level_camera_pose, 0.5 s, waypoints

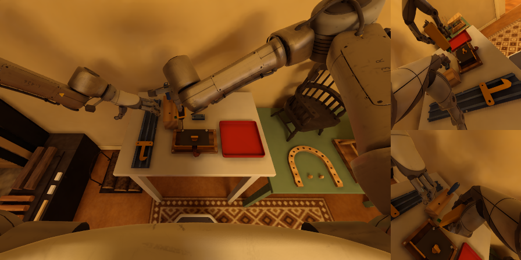R -70 448 438, 5 100 -1, -25 2 97, 36, tips 14 23 134, 25 75 135, 7 75 135, -11 75 131. L -252 531 428, 0 100 0, -98 0 -17, 104, tips 6 38 115, 25 -142 112, 7 -143 112, -11 -143 108. Base. Head 0 55. Camera 682, 0 82 57, 100 0 0
R483612360505600499475502597036t500500500i500500500m500500500r500500500 L437633357500600500402500483104t500500500i500500500m500500500r500500500 B500500500 E500500

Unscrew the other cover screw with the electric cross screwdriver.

R483614360505600499475502597021t501539486i498478493m499488496r500495499 Lt500501499
